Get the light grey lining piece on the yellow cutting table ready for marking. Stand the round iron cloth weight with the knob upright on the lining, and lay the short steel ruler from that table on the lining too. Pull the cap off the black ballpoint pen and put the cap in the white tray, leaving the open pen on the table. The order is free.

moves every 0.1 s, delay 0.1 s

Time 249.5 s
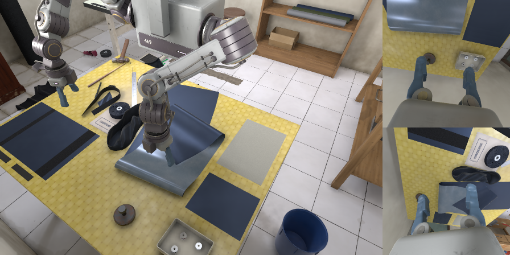C546 R392633418502600498506501600072e407538466 L474647365499600500580500440072e521561380

hold
B499499502
B496496505
B492492511
B488488517
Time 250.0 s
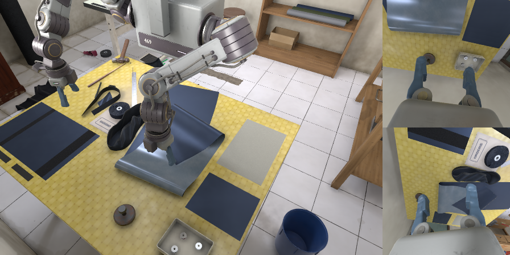C546 R393633419502600498504501600072e407538467 L475647367499600500581500441072e522561383

B484484523
B480480528
B476476533
B473472538
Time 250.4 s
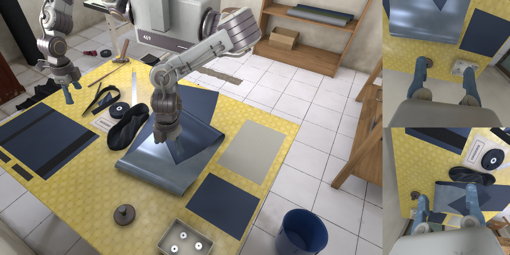C546 R395633423502600499496501600072e405538472 L482647378499600500585500448072e527561398

B470469543
B467465547
B464462551
B462459555
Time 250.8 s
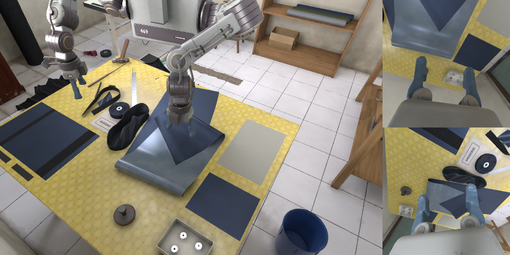C546 R399633431502600499482501598072e402538481 L491647398499600500592500461072e533561424

B460457559
B458454562
B456452565
B454450568
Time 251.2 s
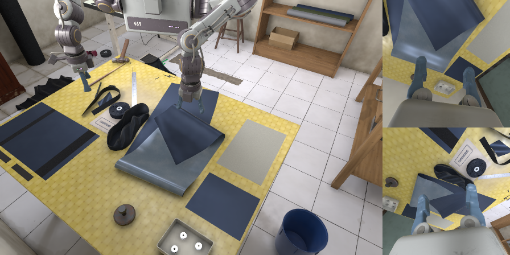C546 R402633443502600499462501592072e395538491 L498647430500600499598500481072e534561460

B453448570
B452447571
B451446572
B450445573
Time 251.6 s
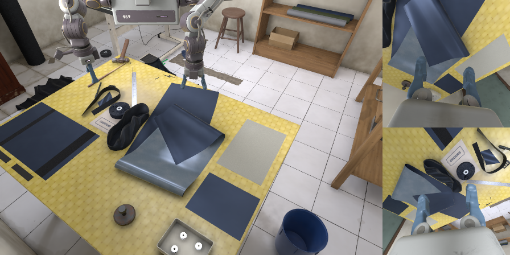C546 R402633454502600500445501583072e385538501 L500647460500600499600500500072e528561501

B450445573
B451445573
B451446573
B452447572
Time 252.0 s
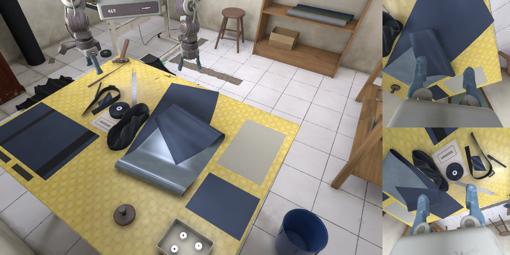C546 R400633467502600500428501569072e373538509 L493647495500600499598500522072e512561540

B453448570
B454449568
B455451566
B456453563
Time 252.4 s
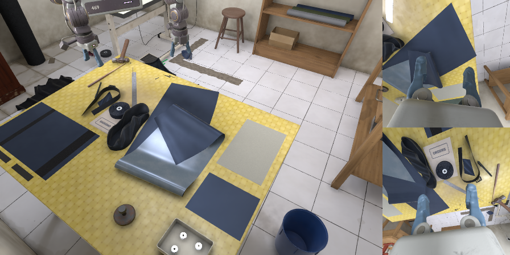C546 R395633480502600501414501551072e360538514 L479647528500600499590500544072e490561573

B459456560
B461458557
B464461553
B466464549
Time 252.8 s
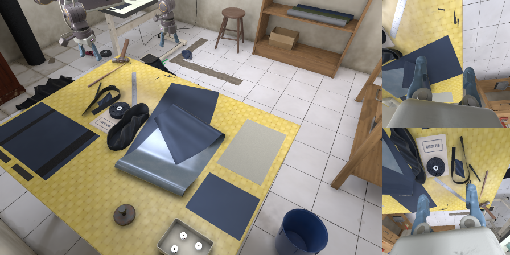C546 R390633487502600501407501537072e349538516 L466647548500600499582500557072e466561597

B469468544
B472471540
B475475535
B479478530
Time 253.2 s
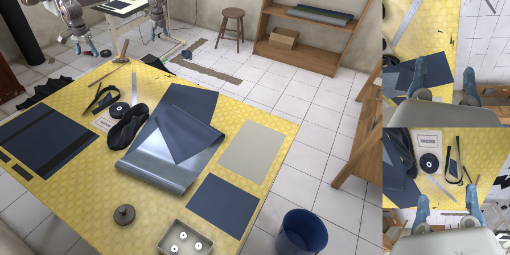C546 R385633493502600501403501525072e341538516 L453647562500600499574500567072e447561611

B483482524
B487487519
B490491514
B494495508
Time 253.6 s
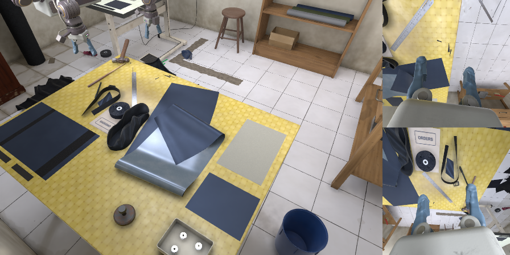C546 R382633495502600501402501519072e337538516 L446647569500600499570500571072e437561617

hold
hold
hold
hold
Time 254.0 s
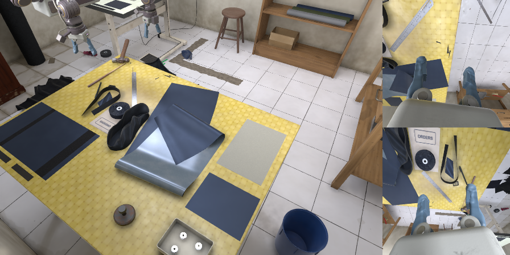C546 R382633495502600501402502519072e337538516 L446647569500600499570500572072e436561618

R497506502501487498460 L490505497499513500460
R495512505501472497460 L480511493498528499460
R491519508501455494460 L467519489496545499460
R488524510501444492465 L459523487495557498462
